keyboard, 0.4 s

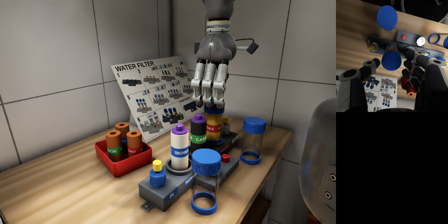R 132 173 594, 0 100 -1, -50 -1 -86, 64, tips 0 -45 176, 30 43 178, 0 43 178, -30 42 178. Camera 1081, -1 34 94, 100 3 0

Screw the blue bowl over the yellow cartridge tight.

> f11 q7 x13 thumb 0 7 0 index 0 -7 0 middle 0 -8 0 ring 0 -8 0
